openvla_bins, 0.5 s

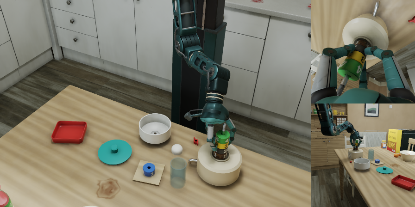R 224 141 1218, 18 91 37, 51 -41 76, 35, tips 0 -32 153, 11 6 150, -29 17 153. Camera 1009, -1 -78 -63

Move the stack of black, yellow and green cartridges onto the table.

128 104 109 128 128 128 36 128 126 128 130 129 129 126 128 128
